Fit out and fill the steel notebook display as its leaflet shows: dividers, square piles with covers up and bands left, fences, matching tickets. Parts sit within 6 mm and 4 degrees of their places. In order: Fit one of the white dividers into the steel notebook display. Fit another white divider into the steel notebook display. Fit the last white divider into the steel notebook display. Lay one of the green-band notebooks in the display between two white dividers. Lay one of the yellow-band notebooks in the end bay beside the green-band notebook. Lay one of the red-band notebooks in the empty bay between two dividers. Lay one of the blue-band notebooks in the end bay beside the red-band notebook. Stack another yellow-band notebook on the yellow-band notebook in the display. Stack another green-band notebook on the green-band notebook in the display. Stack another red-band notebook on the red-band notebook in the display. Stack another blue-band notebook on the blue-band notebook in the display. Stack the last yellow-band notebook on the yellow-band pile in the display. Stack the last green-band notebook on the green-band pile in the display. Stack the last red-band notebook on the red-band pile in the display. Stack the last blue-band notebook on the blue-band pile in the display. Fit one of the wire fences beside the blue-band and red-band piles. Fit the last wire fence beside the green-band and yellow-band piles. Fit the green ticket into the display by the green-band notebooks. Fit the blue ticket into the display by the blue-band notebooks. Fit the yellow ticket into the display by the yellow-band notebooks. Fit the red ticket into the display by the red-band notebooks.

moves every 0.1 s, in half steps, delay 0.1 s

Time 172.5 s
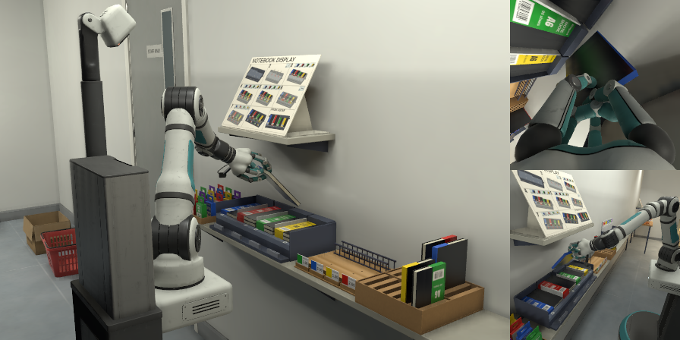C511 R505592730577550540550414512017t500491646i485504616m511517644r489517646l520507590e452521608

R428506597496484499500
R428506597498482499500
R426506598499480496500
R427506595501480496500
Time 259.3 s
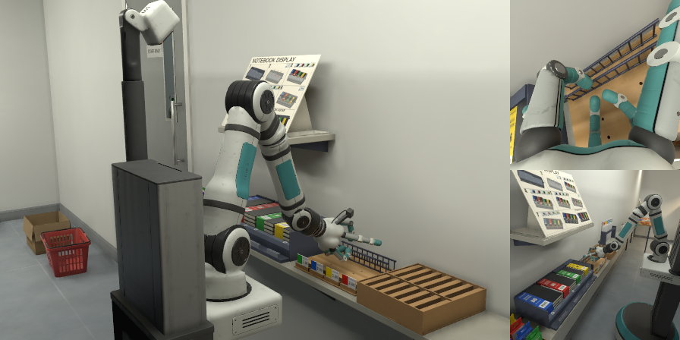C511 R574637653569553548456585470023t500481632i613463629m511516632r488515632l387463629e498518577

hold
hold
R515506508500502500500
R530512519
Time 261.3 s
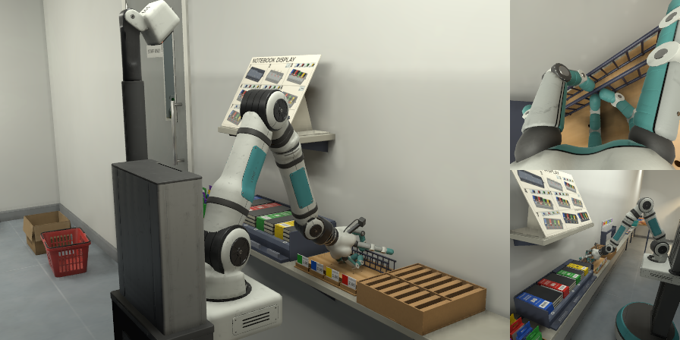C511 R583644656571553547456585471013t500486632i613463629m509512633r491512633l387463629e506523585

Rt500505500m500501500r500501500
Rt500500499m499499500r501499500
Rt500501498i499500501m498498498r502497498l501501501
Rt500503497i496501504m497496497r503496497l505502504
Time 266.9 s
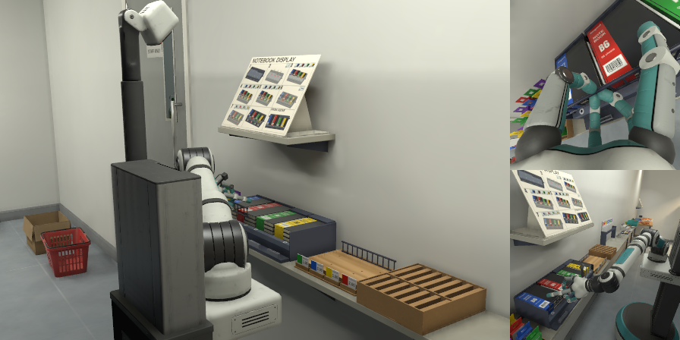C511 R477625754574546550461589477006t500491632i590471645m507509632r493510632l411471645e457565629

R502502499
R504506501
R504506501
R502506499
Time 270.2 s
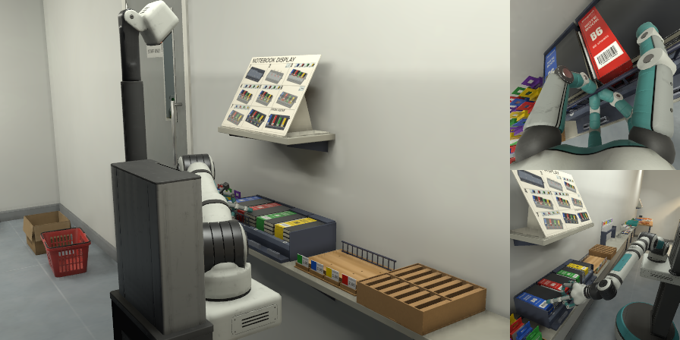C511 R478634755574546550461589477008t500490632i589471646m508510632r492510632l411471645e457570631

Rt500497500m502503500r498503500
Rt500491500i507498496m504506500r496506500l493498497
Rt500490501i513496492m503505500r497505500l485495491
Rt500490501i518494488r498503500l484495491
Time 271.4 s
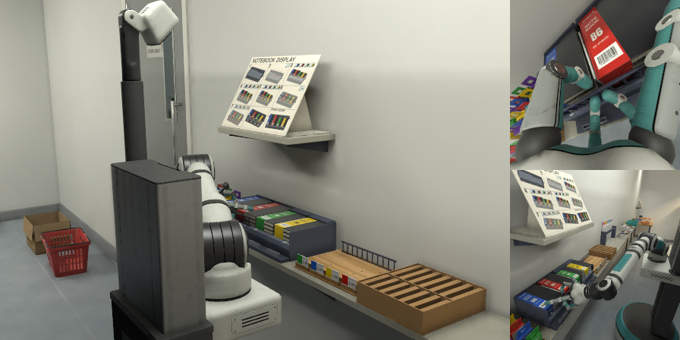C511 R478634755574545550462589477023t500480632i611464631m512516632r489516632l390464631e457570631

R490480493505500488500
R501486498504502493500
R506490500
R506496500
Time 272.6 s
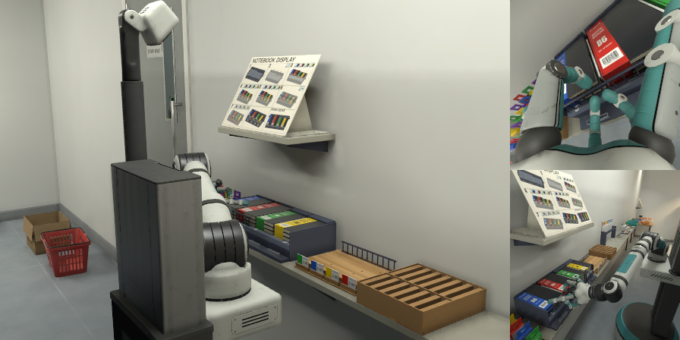C511 R474629752577537551469593480023t500480632i611464631m511516632r489516632l387464629e454569629

R482490486
hold
hold
hold
R530484473498502501500
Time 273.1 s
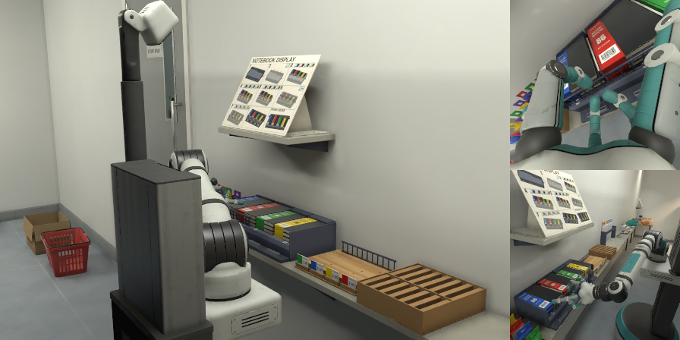C511 R470628750578537551469593480023t500480632i611464631m511516632r489516632l387464629e452567628

R563470445498504501500
R588462429499504502500
R597470423497504505500
R603476421
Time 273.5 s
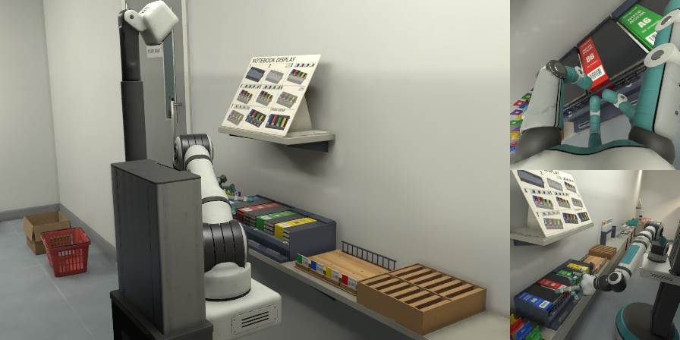C511 R482623740578538549468592479023t500480632i611464631m511516632r489516632l387464629e458552622

R605480423499502504500
R607484422500500506500
R607486422501498504500
R606486420501498504500
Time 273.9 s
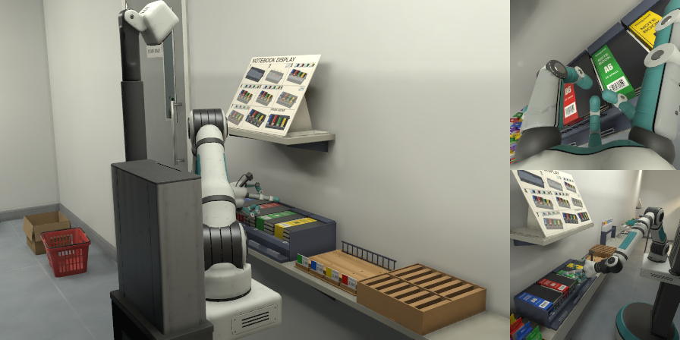C511 R505619723577542549464591479023t500480632i611464631m511516632r489516632l387464629e470535609

R604486421500498506500
R604486419500496506500
R603488417501496504500
R601494416501498504500
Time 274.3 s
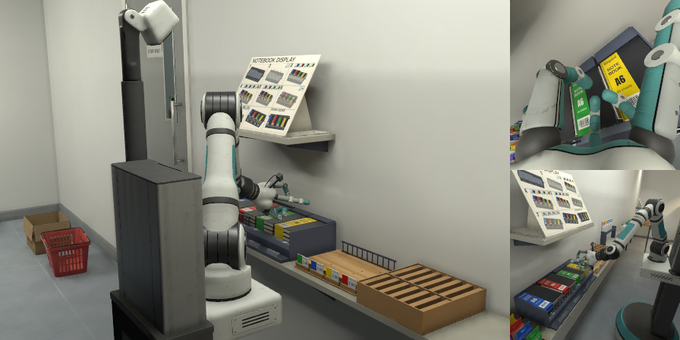C511 R529616706573544551461590478023t500480632i611464631m511516632r489516632l387464629e480523595

R598502414499498504500
R596512413497500503500
R594524413496500501500
R590538414494500502500
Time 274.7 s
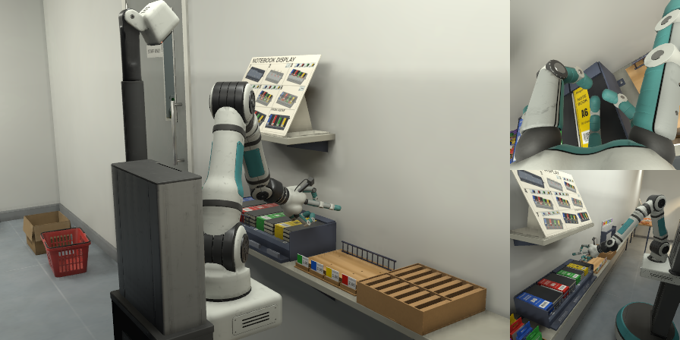C511 R551617687571547552459588477023t500480632i611464631m511516632r489516632l387464629e488518583

R588548413494502502500
R584554414494504502500
R579558418492502502500
R569552427492502502500
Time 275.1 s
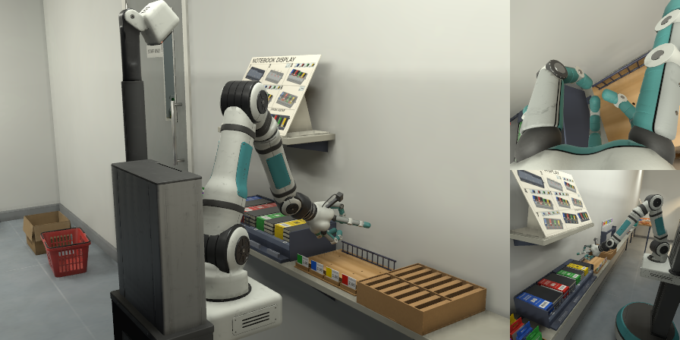C511 R570628669571550550457587474023t500480632i611464631m511516632r489516632l387464629e495518580

R555542439495502504500
R531522464
R508506485
R499498496
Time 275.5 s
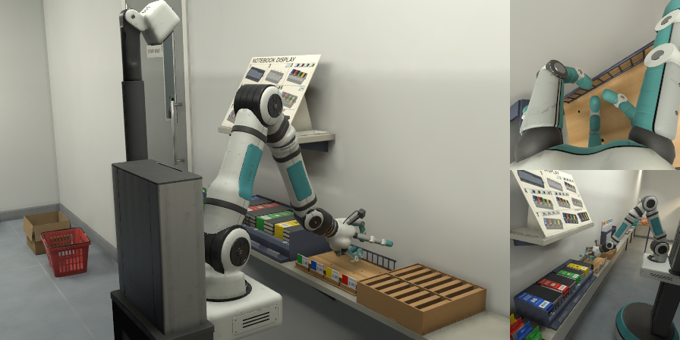C511 R582637656570554548455584470023t500480632i611464631m511516632r489516632l387464629e503520580

hold
R502500499
R515506508
R530512519
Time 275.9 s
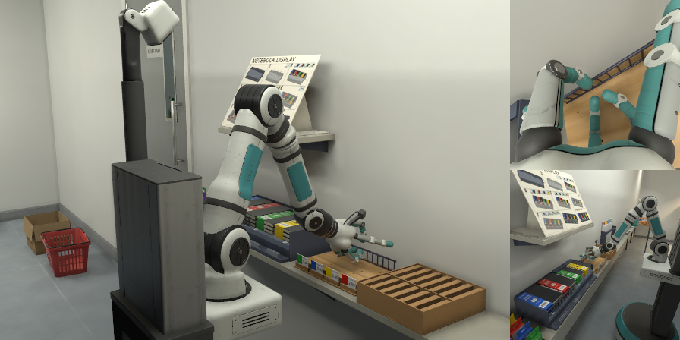C511 R582638656570553547455585470023t500480632i611464631m511516632r489516632l387464629e503520581

R528510517
R520504511499500498500
R514500506
R512504507500500500500
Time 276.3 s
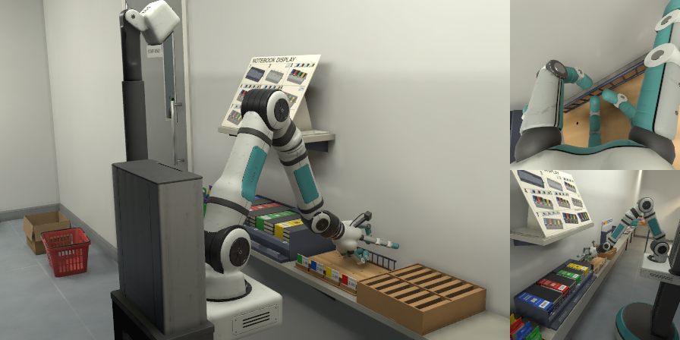C511 R587640660570554547455584470023t500480632i611464631m511516632r489516632l387464629e507523585

R507512504
R504518501
R501512498
R499504496
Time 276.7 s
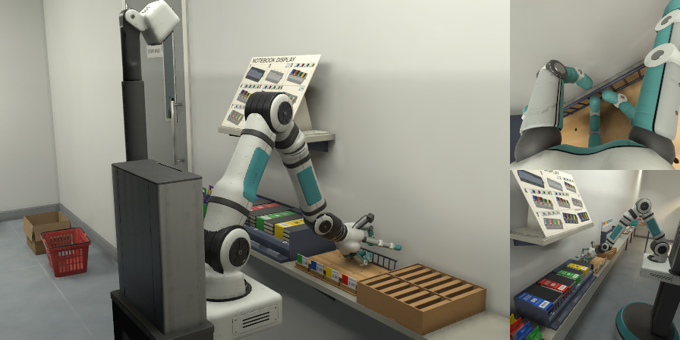C511 R590643661570553547456584470023t500480632i611464631m511516632r489516632l387464629e509525587

hold
hold
Rt500501500m499499500r501499500
Rt500505500m497496500r503496500
hold
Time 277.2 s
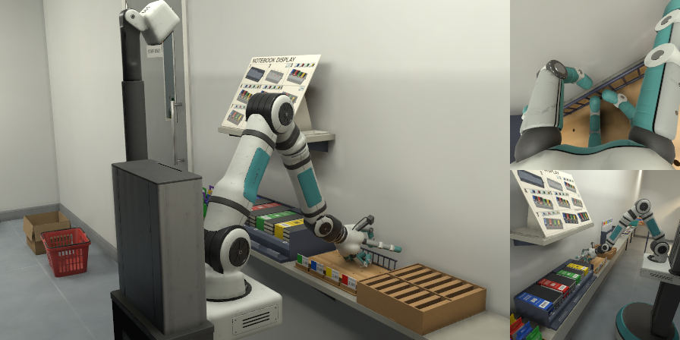C511 R590644661570553547456584470022t500481632i611464631m511515632r489515632l387464629e510525587

Rt500505500m497496500r503496500
Rt500505500m497496500r503496500
Rt500505500m497496500r500500501
Rt500505500m500500499r500501500
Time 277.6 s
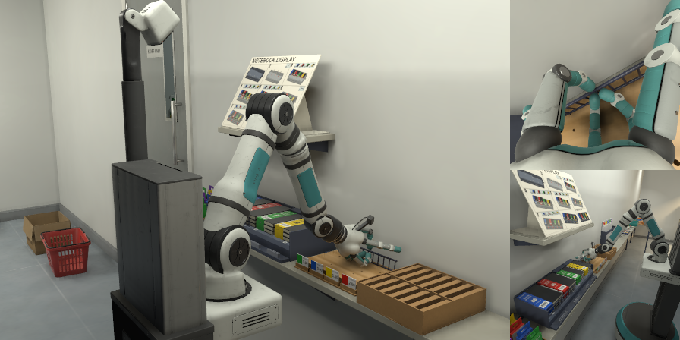C511 R590644661570554547456584470011t500487632i611464631m508511633r491511633l387464629e510525587

Rt500503500m500501499
Rt500501499i501499499m498498498r502497498l501500501
Rt500502497i498500501m497496498r504495497l506502505
Rt500503496i495502505m496495497r504495496
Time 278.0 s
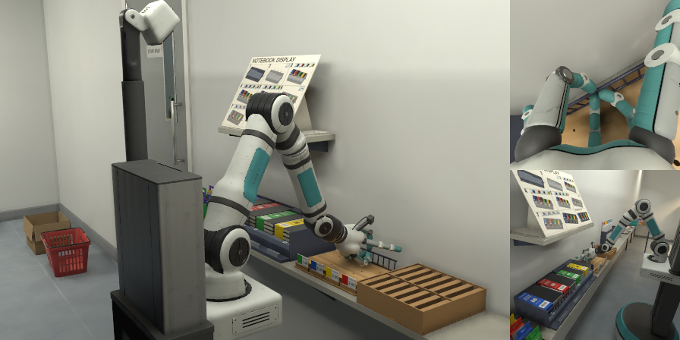C511 R590643661570553547456585470009t500490632i611464631m508510632r491511633l387464629e510525587

Ri494502505r504496497l506502505
Rt500501500i494502505m498498499r502498499l506502505
Ri494502505l506502505
Ri494502505l506502504
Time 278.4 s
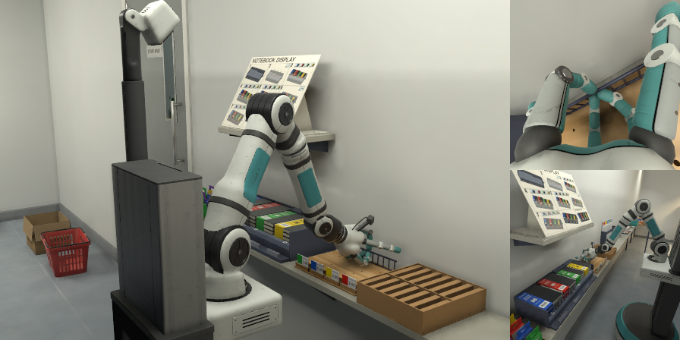C511 R590644661570553547456585470006t500490631i605466636m507509632r492509632l395466636e510525587

R499494498t500502499i496501503m498498498r502499498l506502504
R499476498i499500500l506502504
R499456498l506502504
R499446498i500500499r502498498
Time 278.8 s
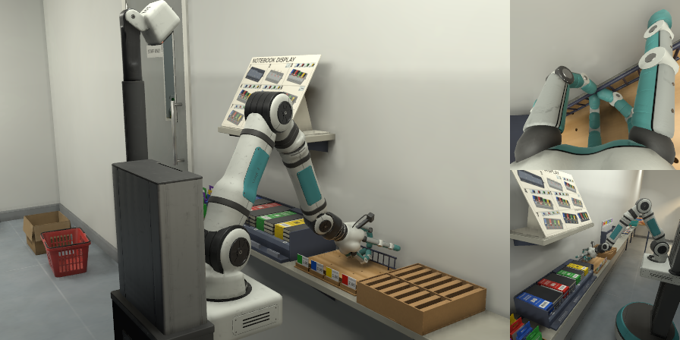C511 R590640661570553547456584470006t500491632i600467640m507509633r492510633l402468641e509525586

R499448498i496501502
R499468498t500502498i493502504m498497497l502501501
R499488498r503497497l502501501
Rt500503498i493502504l503501501
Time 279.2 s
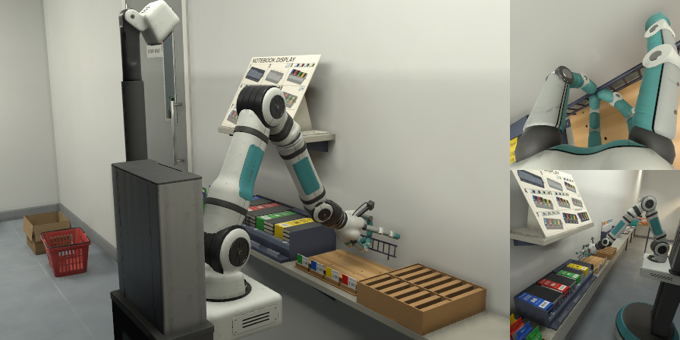C511 R590632661570553547456585470006t500490632i598468641m507509632r492510633l406469643e504521581

Ri494502503m497496497l503501501
R497494497502502499500l503501501
R479470498509510502500
R458446499517516501500l502500501
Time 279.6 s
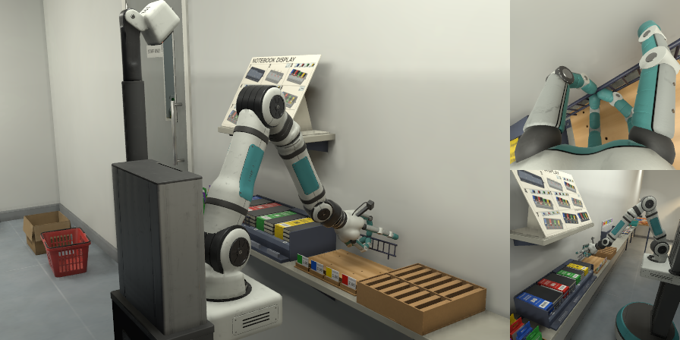C511 R589631661571553546455585472006t500491631i590470645m507509632r492509632l410471644e504520581

R442434502521518500500
R436438508521518500500
R430448516516516500500
R425460521510512499500
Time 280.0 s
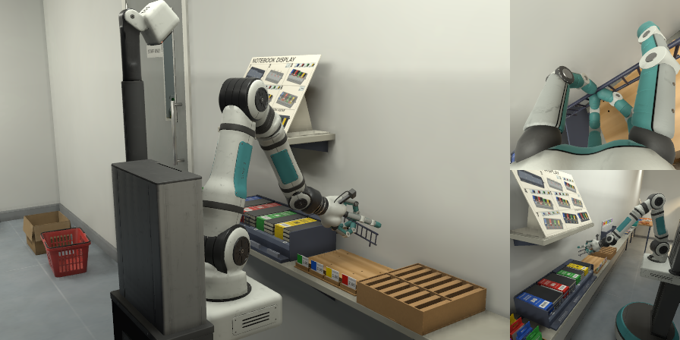C511 R576618663577546544452587491006t500491632i590471645m507508632r492509632l411471645e494516574

R422470524506508498500
R418478527501504496500
R417484530
R417486532497500497500
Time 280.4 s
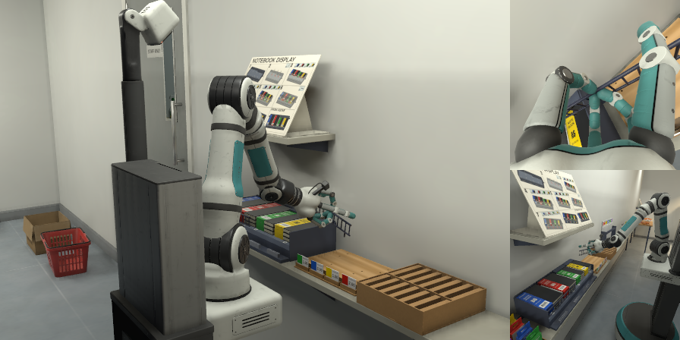C511 R558612669580543541454589496006t500491632i590471645m507508632r493509632l411471645e487514573

R419488531496500495500
R419488531495500497500
R417490530496498499500r502496497
R417492530496498499500
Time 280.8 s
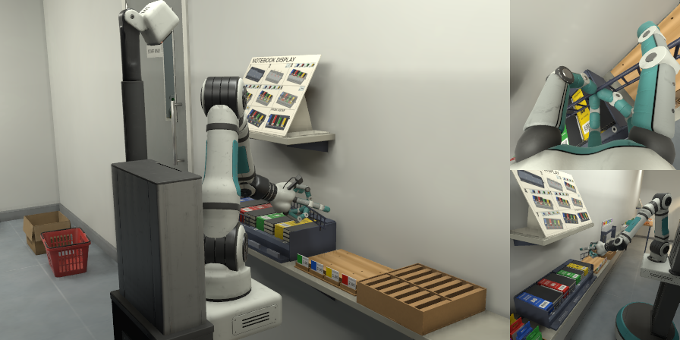C511 R540610676581543540456590494006t500491632i590471645m507508632r492509632l411471645e482515575

R420498533496498499500
R421506537496498499500
R426516540494496500500
R433528544494492500500
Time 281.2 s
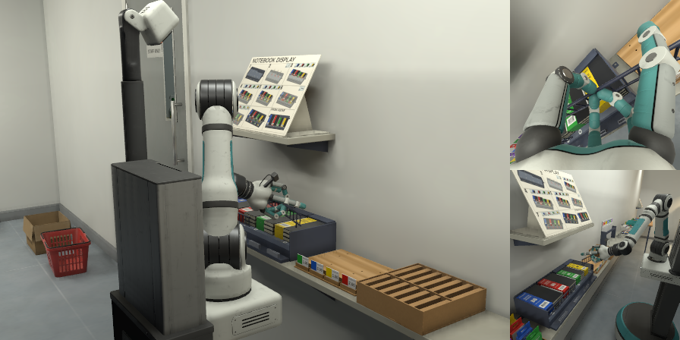C511 R522611684581543539457590490006t500491632i590471645m507508632r492509632l411471645e477517581

R448540550497488497500
R464548556497486497500
R481550559497482497500
R494544554499482496500
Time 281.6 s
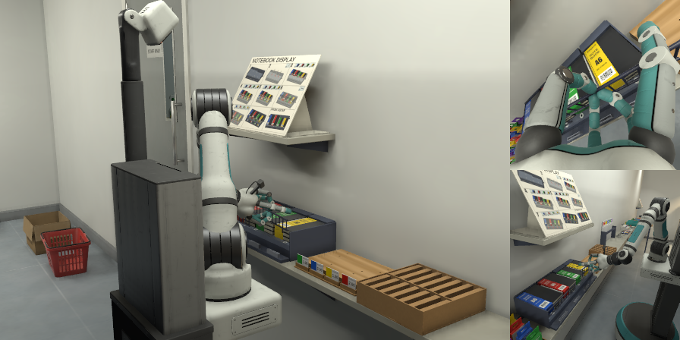C511 R512619695579543544460590484006t500491632i590471645m507508632r492509632l411471645e473522593

R500526531499488498500
hold
hold
hold
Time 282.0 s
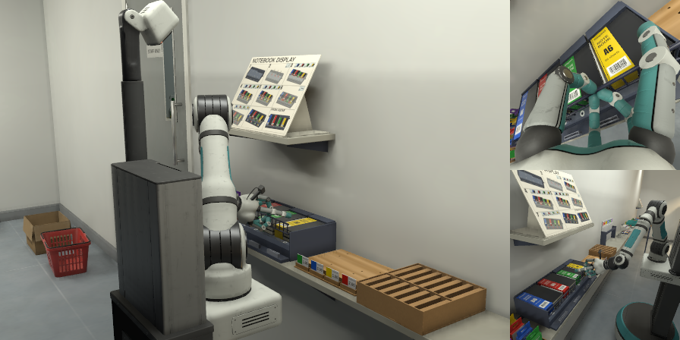C511 R511625703576543550463590479006t500491632i590471645m507508632r492509632l411471645e473527600

hold
R502502499499498498500
R504506499m498496497r502497498
R506508498499500498500
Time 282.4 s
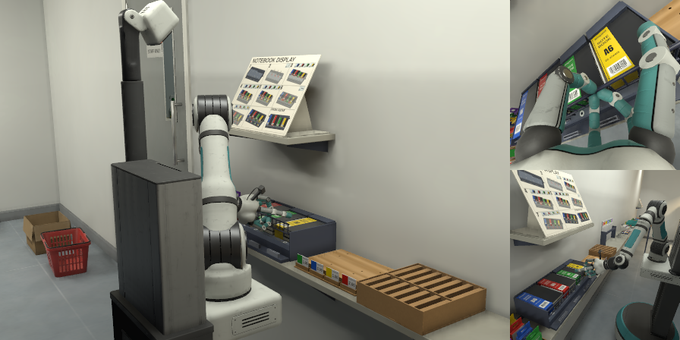C511 R512626703575542550463591479006t500491632i590471645m507508632r492509632l411471645e473527600

R504506499
R502508499
R501508498
R501508498
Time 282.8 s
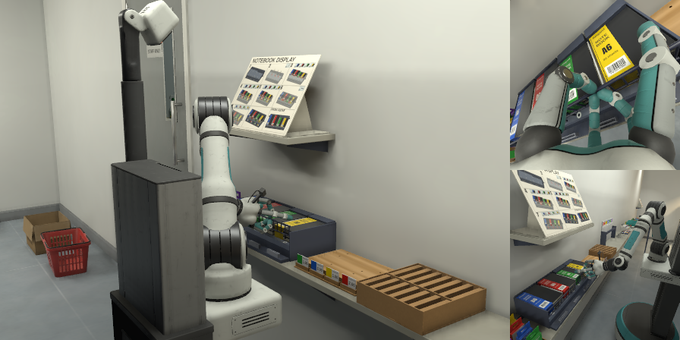C511 R513628703576542550464591478005t500491632i590471645m507508632r492509632l411471645e473528602

R499510498
R499508498
R499504498
R499502496
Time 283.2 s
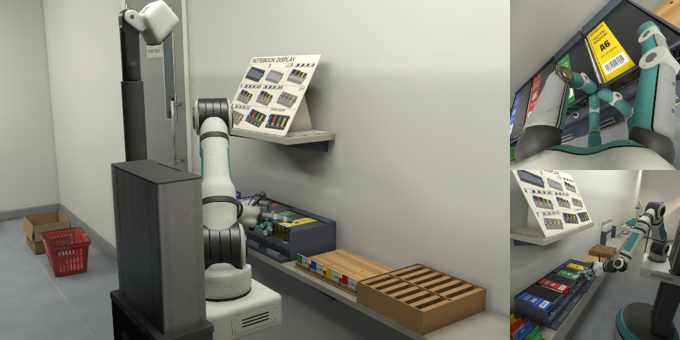C511 R513630703576542550464591478005t500491632i590471645m507508632r492509632l411471645e473529603

hold
R499500496
hold
R497498497
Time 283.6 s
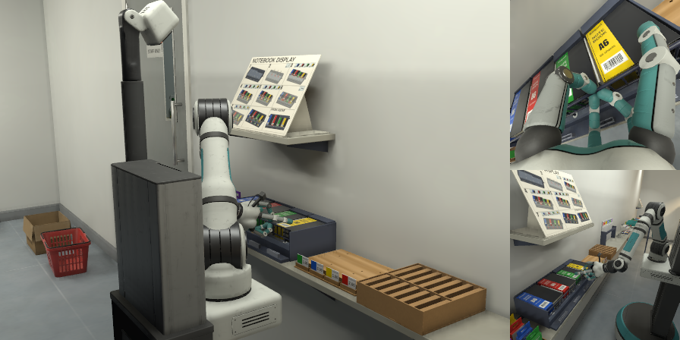C511 R512631703576542550464591478005t500491632i590471645m507508632r492509632l411471645e473529603

R497498497
hold
R501502498
R502504499
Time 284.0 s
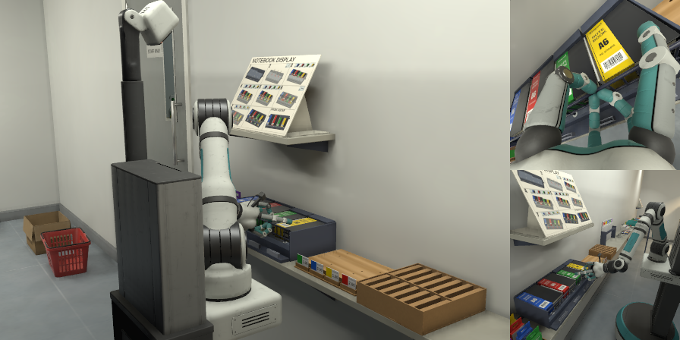C511 R512631703576542550464591478005t500491632i590471645m507508632r492509632l411471645e473529603

R502506499
R499506498
R499506496
R497504497
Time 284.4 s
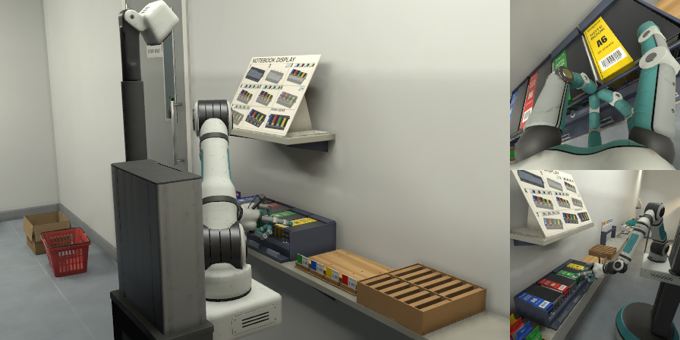C511 R512633703576542550464591478005t500491632i590471645m507508632r492509632l411471645e473530605

R497502497
R499500496
R499500496
hold
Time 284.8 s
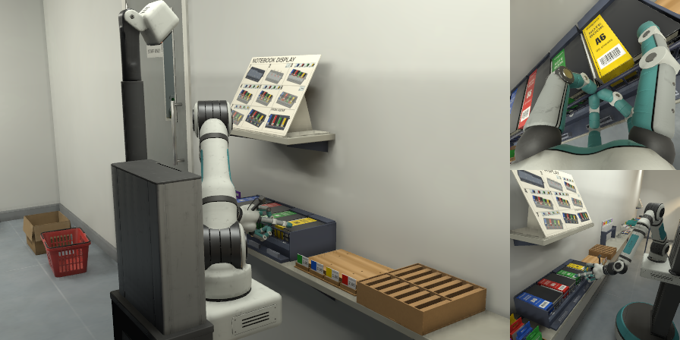C511 R512634703576542550464591478005t500491632i590471645m507508632r492509632l411471645e472531605

hold
Rt500502499m499498498r501498499
Rt500501500m500499500r500499500
Rt500499500m500501500r500501500
Rm500501500r499501500
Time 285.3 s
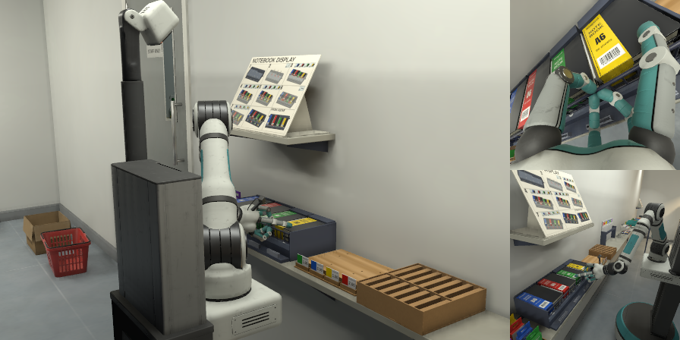C511 R512634703576542550464591478006t500490632i590471645m508508632r492509633l411471645e472531605

Rt500499499m501501499
Rt500498500r499501500
Rt500495500m503504500r497504500
Rt500491500i511497494m504507500r496506500l488496494
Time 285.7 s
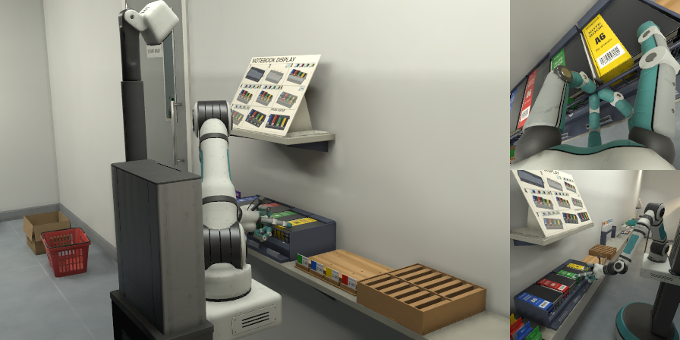C511 R512634703576542550464591478009t500489632i590471645m509509632r491510633l411471645e472531605

Rt500493501i516495491r497505500l484495491
Ri516495490m501504501r499503500l482494488
Ri512496491l487496490
hold
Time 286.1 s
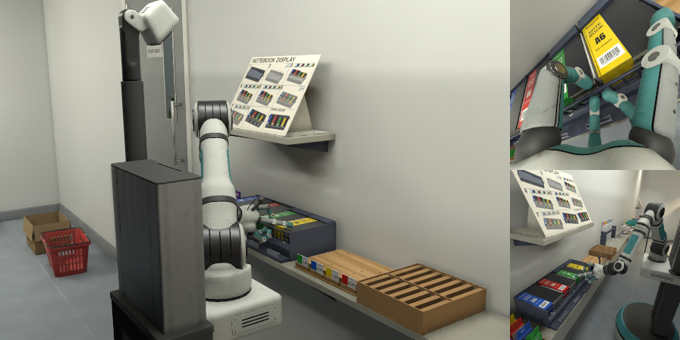C511 R512634703576542550464591478022t500481632i602467638m512515632r488515633l399467639e472531605

Ri508497493l495498495
Ri506498494l497499497
Ri506498494
hold
